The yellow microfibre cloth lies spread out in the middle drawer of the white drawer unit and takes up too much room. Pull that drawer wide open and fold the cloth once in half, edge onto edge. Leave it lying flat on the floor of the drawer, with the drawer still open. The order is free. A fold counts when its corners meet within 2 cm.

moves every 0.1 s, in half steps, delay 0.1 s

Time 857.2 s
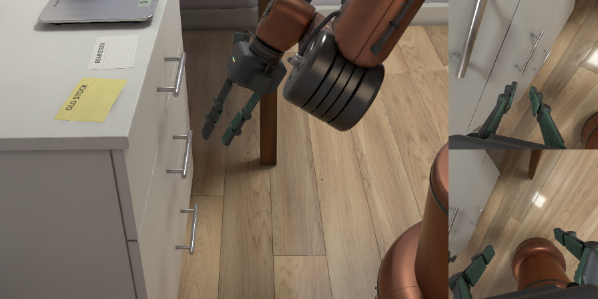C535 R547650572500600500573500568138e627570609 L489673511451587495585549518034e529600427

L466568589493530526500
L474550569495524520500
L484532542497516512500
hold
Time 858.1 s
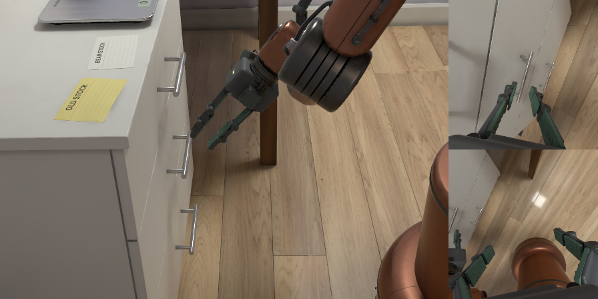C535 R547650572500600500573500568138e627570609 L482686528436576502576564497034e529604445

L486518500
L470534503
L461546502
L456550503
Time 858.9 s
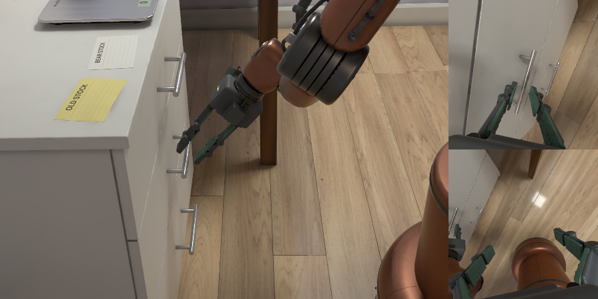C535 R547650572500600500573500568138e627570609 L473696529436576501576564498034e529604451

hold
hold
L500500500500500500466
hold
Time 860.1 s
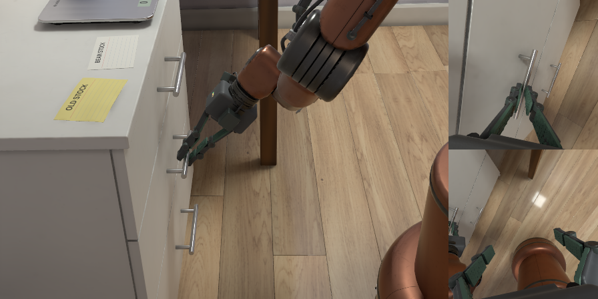C535 R547650572500600500573500568138e627570609 L471699529436577502577564498011e529604453

L506500499
L515500498
L534500498
L558500498
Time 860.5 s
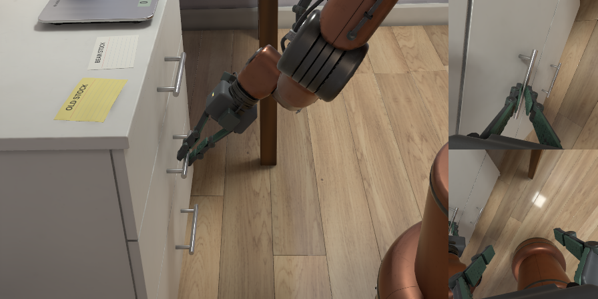C535 R547650572500600500573500568138e627570609 L471699529436577502576564498011e529604453

L588500496
L618500496e535520475
L635500495500500496500e542522474
L632500495e544520478
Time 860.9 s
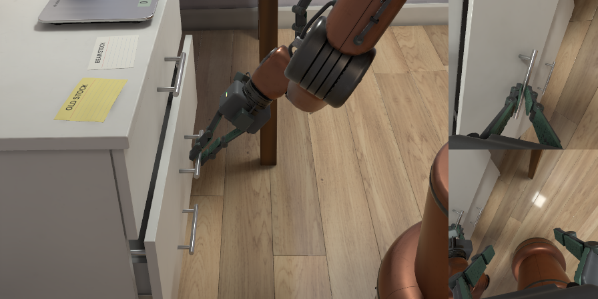C535 R547650572500600500573500568138e627570609 L481699529435576502576565498011e533606451

L630500496500500493500
L637500496500500493500
L640500495500500493500
L637500496500500493500
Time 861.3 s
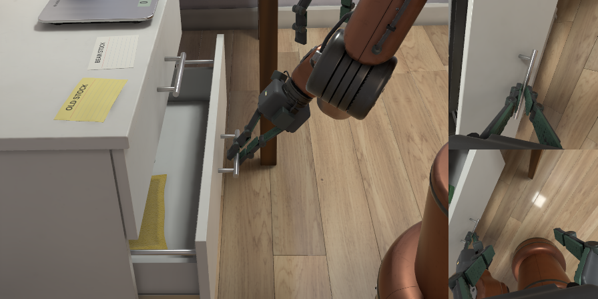C535 R547650572500600500573500568138e627570609 L501699528437577502577563497011e540610448

L630500496500500493500
L623500496500500493500
L605500497500500493500
L588500498e534512498
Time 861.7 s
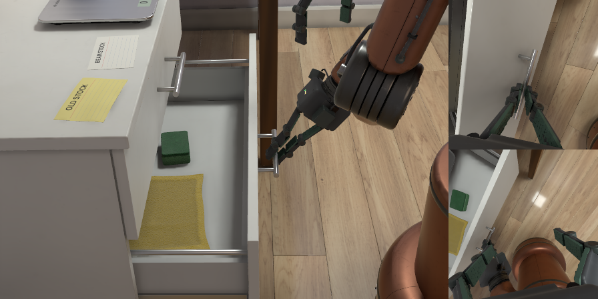C535 R547650572500600500573500568138e627570609 L521699527439579502579561497011e550613446

L565500498
L549500500500500496500
L548500499
L557500500500500496500
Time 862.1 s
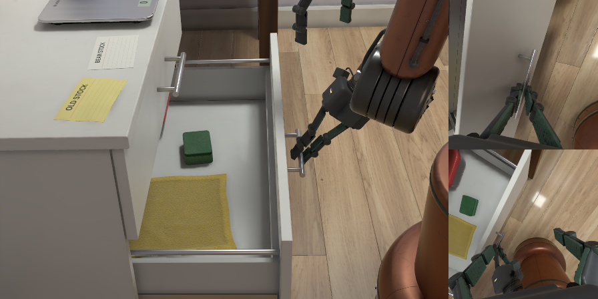C535 R547650572500600500573500568138e627570609 L532699527440580502580560497011e555615446

L574500499500500496500
L588500498
L588500498500500496500
L581500499
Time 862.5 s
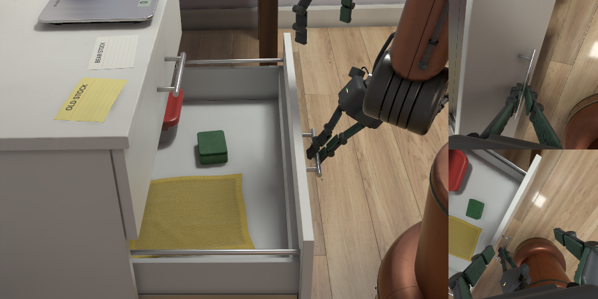C535 R547650572500600500573500568138e627570609 L542699527441581502580559497011e560616446

L564500500500500496500
L544500501
L525500501
hold
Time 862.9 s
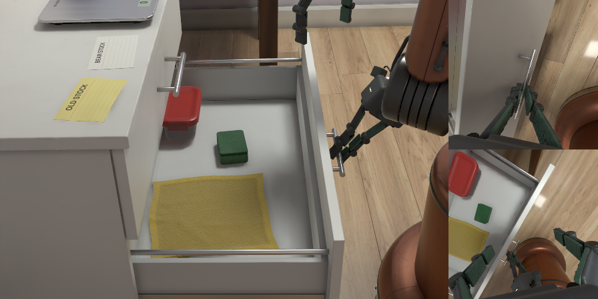C535 R547650572500600500573500568138e627570609 L553699526442581501581559497011e566617446

hold
hold
L503500502501500498527
L502498501
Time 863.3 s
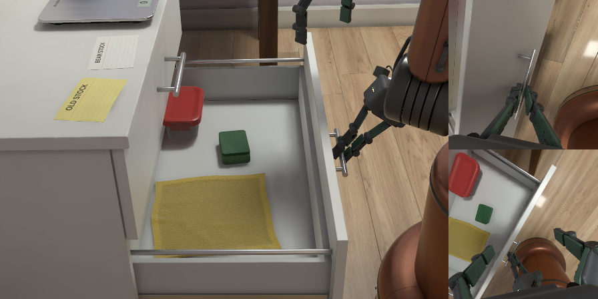C535 R547650572500600500573500568138e627570609 L554699526442581501581558497011e567617446

L506490501
L508478498501498498500
L514456490506492499500e500498481
L516432482510486499500
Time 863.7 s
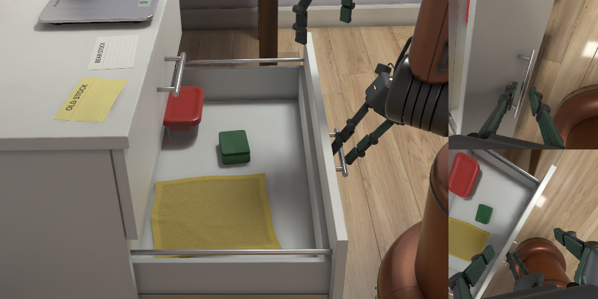C535 R547650572500600500573500568138e627570609 L555697526443582502582557498037e567617446

L512412470518476502500
L504398460523468500500
L499392452525462501500
L494390449528460501500
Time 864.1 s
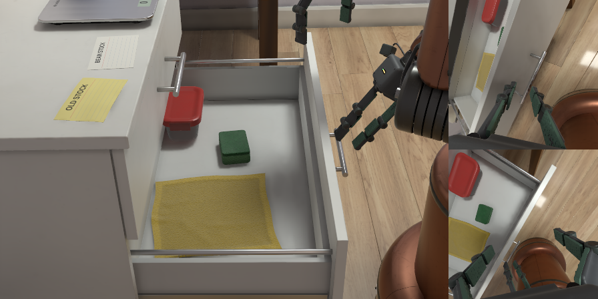C535 R547650572500600500573500568138e627570609 L557686523443582502582557511038e568617439

L485396448528458501500e523490437
L472408447528458504492e516486440
L456428446528458504500e509484440
L437448446528458504500e501482437
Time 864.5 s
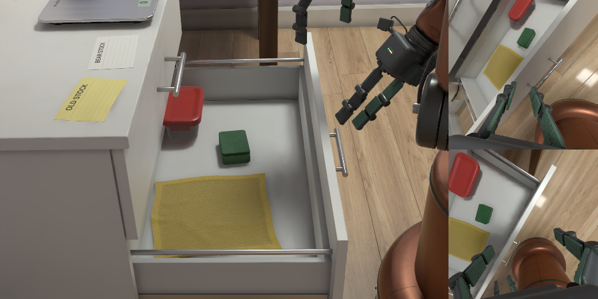C535 R547650572500600500573500568138e627570609 L556669515443582503577552537037e572615428

L416470445529458502500e492480436
L399486446528458501500e485476437
L389498447528460501500e480474438
L385502447529460502500e479472442
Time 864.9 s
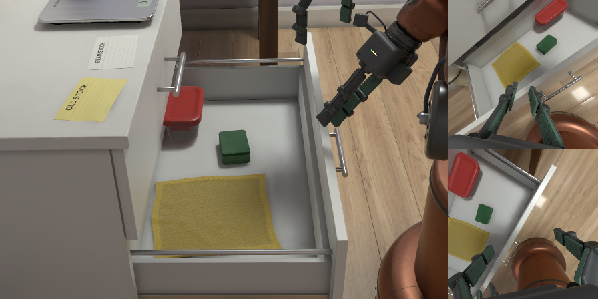C535 R547650572500600500573500568138e627570609 L544663507442581502565545561030e571612418

L383508446529460502500e481472443
L383512446529460502500e483474447
L382520443529460502500e485474453
L382528440529460502500e487476457
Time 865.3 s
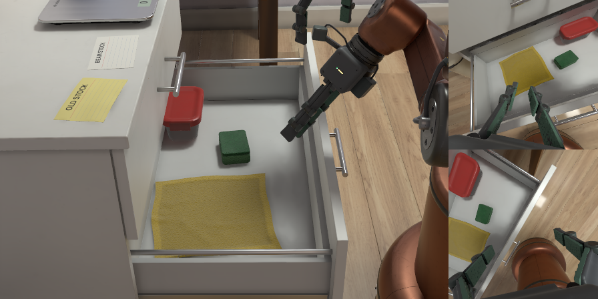C535 R547650572500600500573500568138e627570609 L524664497441581502547532582030e568608409

L383540439528460501500e490478463
L383550439528462501500e492482471
L387560439527462503500e494486480
L391568437525464501500e494490487
